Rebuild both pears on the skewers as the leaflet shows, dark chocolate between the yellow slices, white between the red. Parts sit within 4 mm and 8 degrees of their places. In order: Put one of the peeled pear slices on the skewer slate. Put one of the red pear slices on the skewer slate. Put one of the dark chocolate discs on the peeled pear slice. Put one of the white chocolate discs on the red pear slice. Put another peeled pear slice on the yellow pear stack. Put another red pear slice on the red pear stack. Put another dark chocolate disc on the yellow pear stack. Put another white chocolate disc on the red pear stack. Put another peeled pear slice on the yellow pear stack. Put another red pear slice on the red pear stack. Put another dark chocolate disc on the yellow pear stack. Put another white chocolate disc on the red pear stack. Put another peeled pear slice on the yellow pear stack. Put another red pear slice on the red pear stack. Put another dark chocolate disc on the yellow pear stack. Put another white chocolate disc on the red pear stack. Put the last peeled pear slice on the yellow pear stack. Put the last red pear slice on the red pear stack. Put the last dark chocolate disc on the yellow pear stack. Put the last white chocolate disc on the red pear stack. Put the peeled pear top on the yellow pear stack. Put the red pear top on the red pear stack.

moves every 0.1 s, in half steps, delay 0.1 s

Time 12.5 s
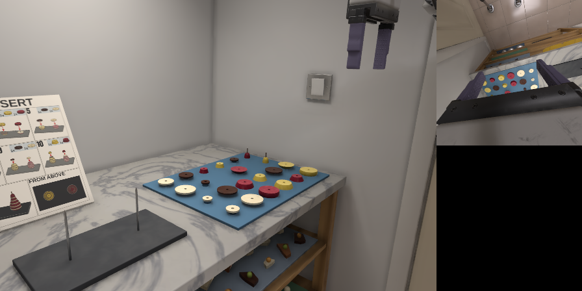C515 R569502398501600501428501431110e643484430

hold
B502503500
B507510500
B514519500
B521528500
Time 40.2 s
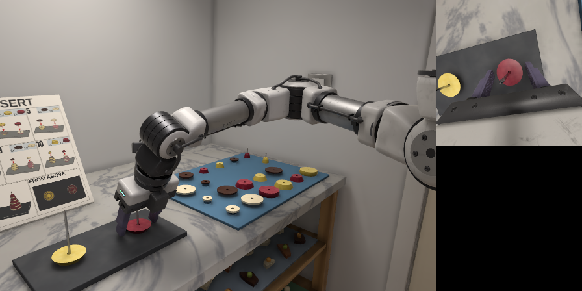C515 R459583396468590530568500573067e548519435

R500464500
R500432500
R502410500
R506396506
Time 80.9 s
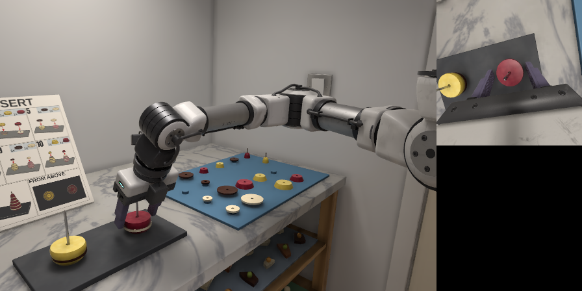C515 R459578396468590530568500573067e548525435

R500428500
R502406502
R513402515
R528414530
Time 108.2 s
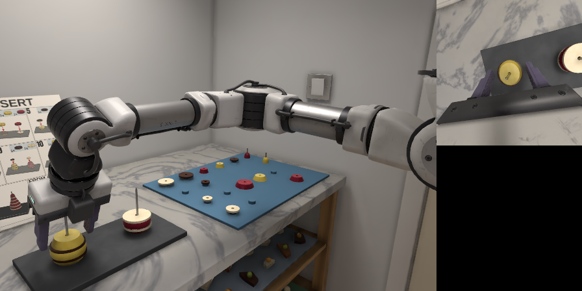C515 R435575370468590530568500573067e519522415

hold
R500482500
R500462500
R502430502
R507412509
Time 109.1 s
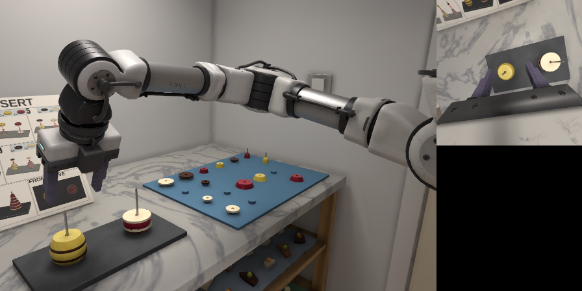C515 R440554376468590530568500573067e525512419

R580494585e595510564
R582502585
R581512587
R579514587500500500500
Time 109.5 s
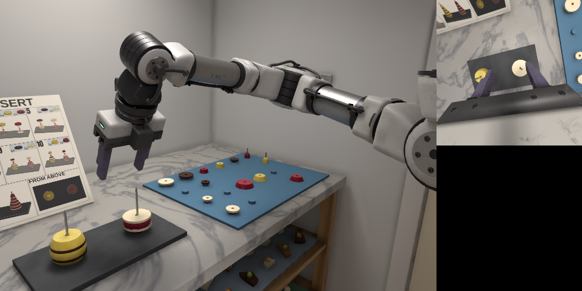C515 R456552393468590530568500573067e544513432

R580518585
R580522585
R580526585
R580528583
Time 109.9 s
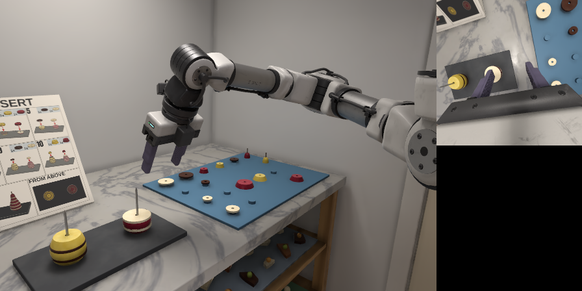C515 R472555411468590530568500573067e567517441

R578528582
R578530582e606536498
R578532582
R578534582
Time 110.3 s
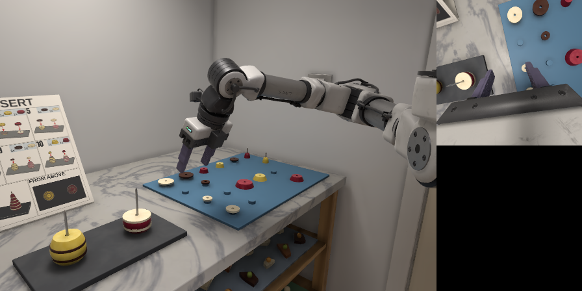C515 R488561428468590530568500573067e590523443

R578534582
R578538580
R576540580
R574542578
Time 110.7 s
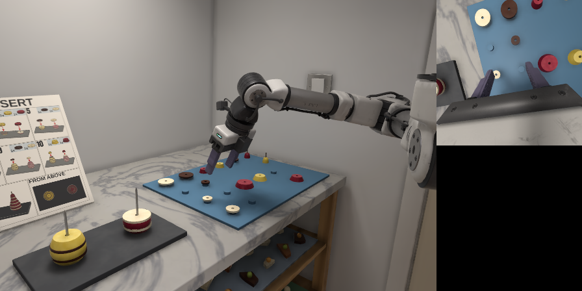C515 R505569447468590530568500573067e615532437

R565540569
R554538556
R537530539
R524524524
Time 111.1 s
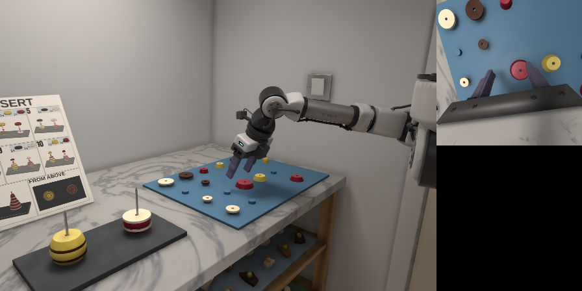C515 R517576459468590530568500573067e624537433

R511512511
R504504504
hold
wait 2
R500510498
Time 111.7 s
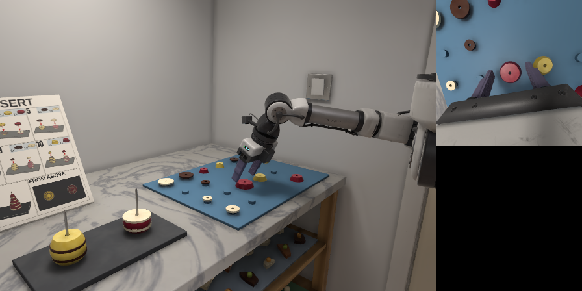C515 R520580463468590530568500573067e627538431

R498520498
R498526498
R500526500
R500520500
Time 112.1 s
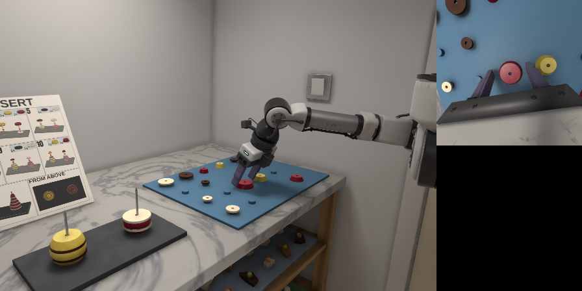C515 R520583462468590530568500573067e627540431

R500512500
hold
hold
R500504500500500500476
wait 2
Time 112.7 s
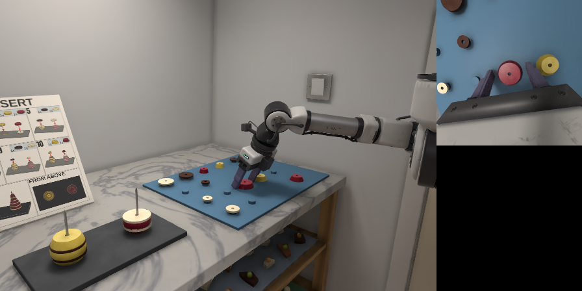C515 R520585462468590530568499573067e627541431

hold
hold
hold
R500504502
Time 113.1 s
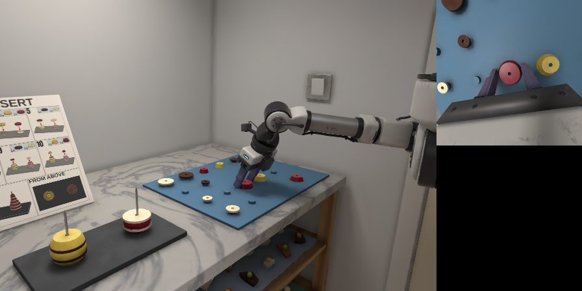C515 R520585462468590530568499573047e627541431

hold
hold
R494490498
R487472489
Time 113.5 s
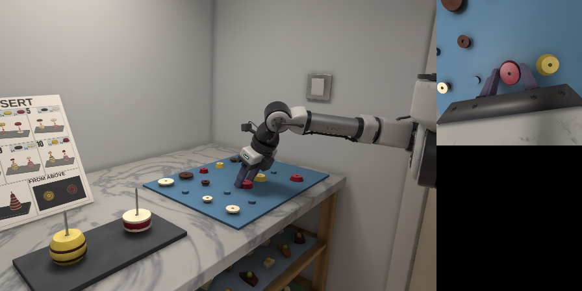C515 R520585462468590530568499573044e627541431

R468452467
R450446446
R435446433
R430452426
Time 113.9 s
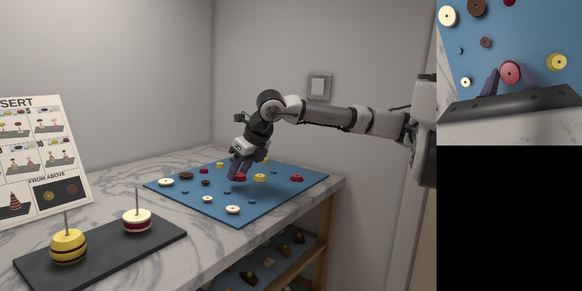C515 R512576454468590530568499573044e622537434

R426458422
R424462420
R422466420
R422468420
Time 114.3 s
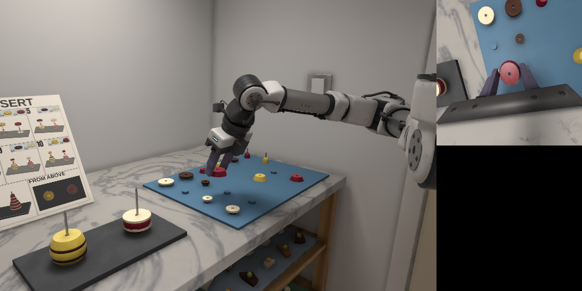C515 R497567438468590530568499573044e605530440

R422470420
R422472418
R422474418
R422476418
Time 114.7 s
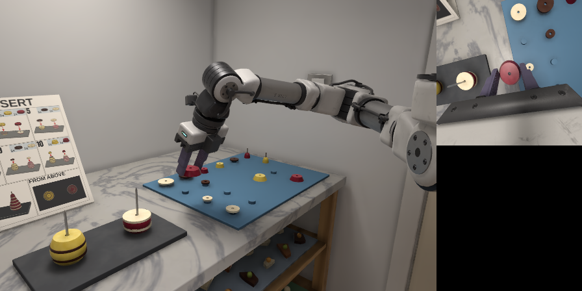C515 R482561421469590530568499573044e584523443

R422480418e387482483
R424482420
R431486428
R443492439
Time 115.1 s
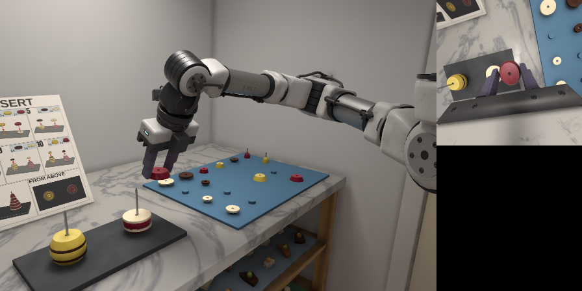C515 R466557405468590530568499573044e561518439

R459498455
R474504472
R487504487
hold
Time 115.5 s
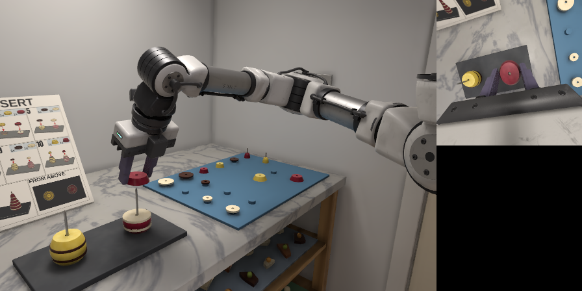C515 R459557396468590531568499573044e548516434

hold
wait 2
R500510498
R500518498
R500528498
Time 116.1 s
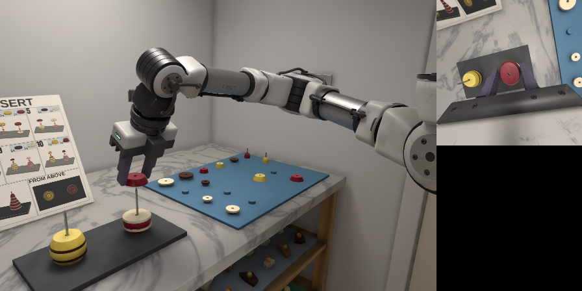C515 R458558396468590530568500573044e547517434

R500534500
R500550500
R500562500
R500558498
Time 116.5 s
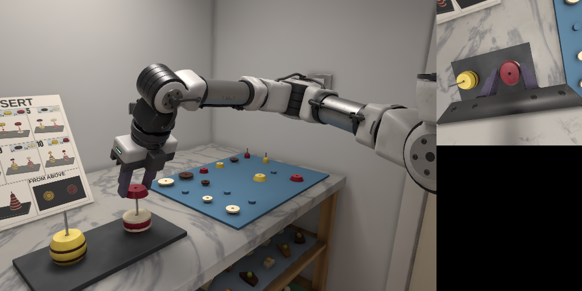C515 R458565396468590530568499573044e547520435

R500544498
R500524500
R500512500500500500523
hold
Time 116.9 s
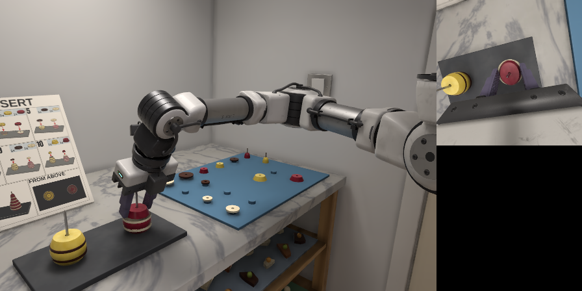C515 R459574396468590530568500573044e547525435

hold
hold
hold
hold
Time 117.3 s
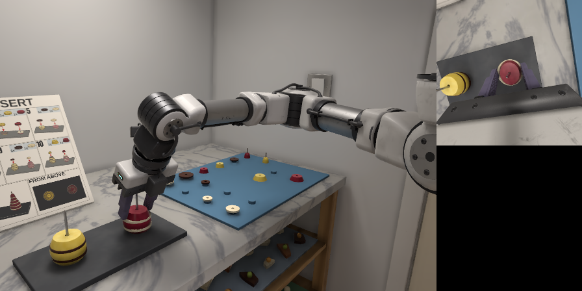C515 R458575396468590530568500573055e547525435

hold
hold
R500484500
R500464500
R500434502
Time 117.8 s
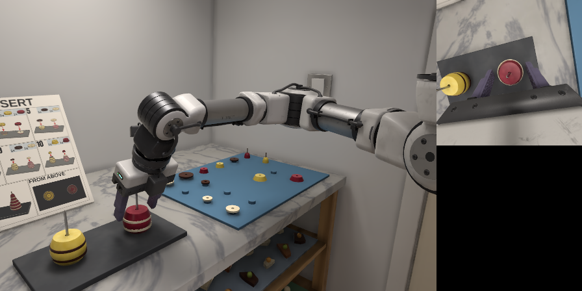C515 R458574396468590530568500573067e547524435

R501414508
R508412531
R513426559498500500489
R521456588e559498521
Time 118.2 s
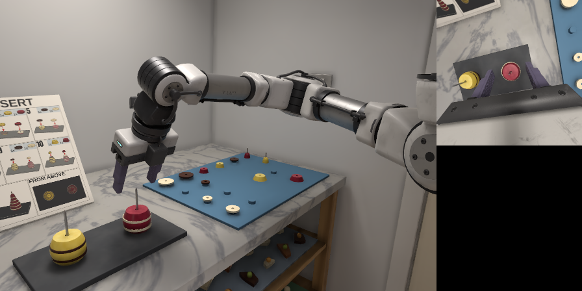C515 R459559398468590531568499573067e549517435

R524484602
R525508610
R525518610
R526528608
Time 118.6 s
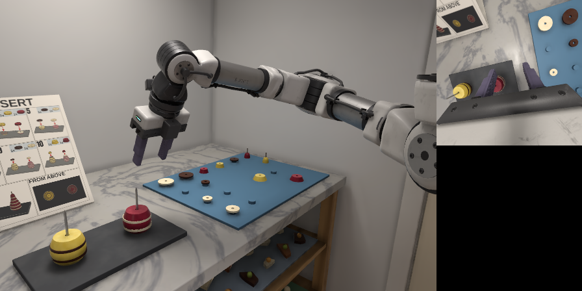C515 R463553418468590530568500573056e562518439

R526534604
R524540604
R524542602
R524544602
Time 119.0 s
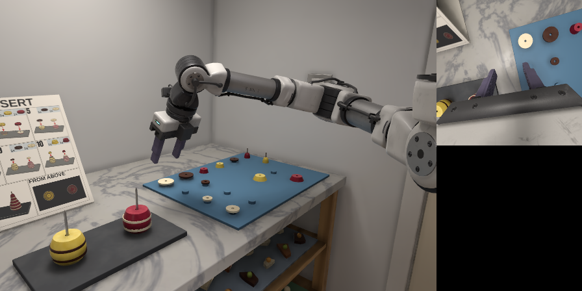C515 R468560440468590530568500573056e573523442

R524548600
R524550598
R523550594
R520546582
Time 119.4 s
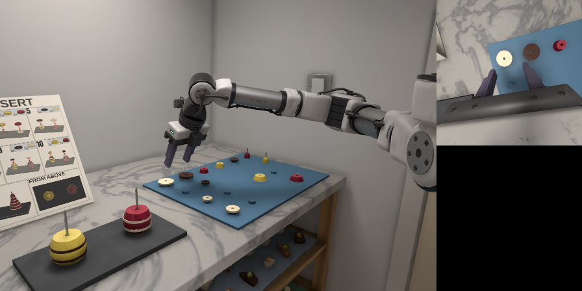C515 R472570460468590529568500573056e581529443

R517542568
R512534547
R508524529
R501514512
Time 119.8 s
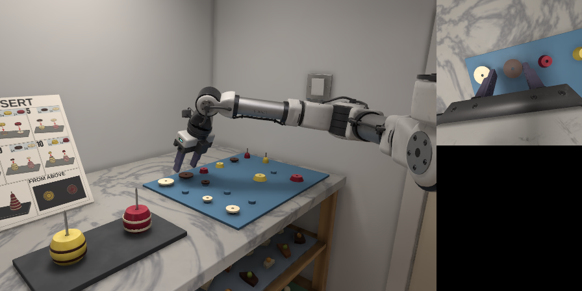C515 R476578475468590529568500573056e583534443

hold
R500500500
hold
hold
hold
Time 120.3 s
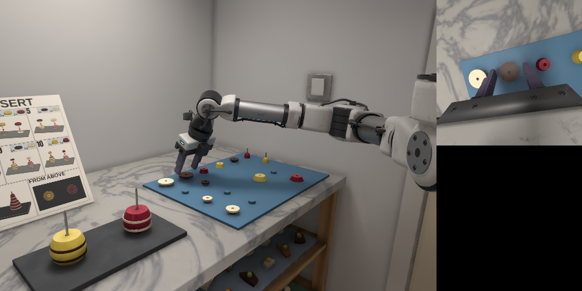C515 R476580476468590530568500573056e584535443

R498506498
R496510496
R496516498
R498516500
R500512500
